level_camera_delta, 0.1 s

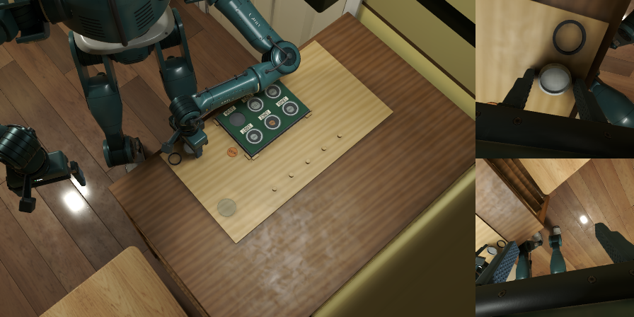R -390 1046 379, 0 100 0, -96 0 -27, 110. L -119 1316 605, 0 100 0, -66 0 75, 57. Base. Camera 2141, 1 92 40, 100 -1 0

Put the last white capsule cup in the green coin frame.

R500500500 L500500500500500500482 B500500500
